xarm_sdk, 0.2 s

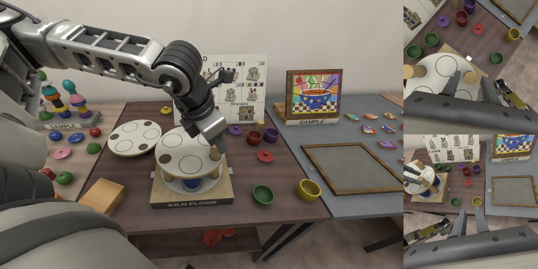R 399 -166 275, 41 50 -77, 77 -64 -1, 19. L 370 163 188, 34 -19 -92, -50 -87 0, 47. Base. Head 32 43. Camera 111 44 471, 63 39 -68, 53 -85 0
right.set_servo_cartesian([399.0, -166.0, 275.2, -179.5, -40.0, 50.1])
right.set_gripper_position(149)
left.set_servo_cartesian([370.4, 162.6, 188.2, -179.8, -22.9, -29.9])
left.set_gripper_position(360)
base.move(0.0, 0.0, 0.0)
head.move(31.8, 42.5)

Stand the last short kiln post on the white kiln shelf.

right.set_servo_cartesian([399.1, -166.1, 275.1, -179.5, -40.0, 50.1])
left.set_servo_cartesian([384.2, 159.3, 205.2, -179.8, -22.7, -29.9])
head.move(31.9, 42.4)
